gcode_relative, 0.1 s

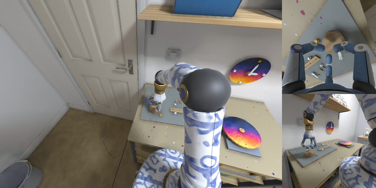R 464 175 83, 0 0 -100, 94 35 0, 26, tips 0 -21 132, 18 10 132, -18 10 133. Base. Camera 17 171 685, 65 17 -74, 25 -97 0

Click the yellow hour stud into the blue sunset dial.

G91 G1 X-2.8 Y-5.3 Z0.0 A0.0 B-0.1 C4.1 S25.6
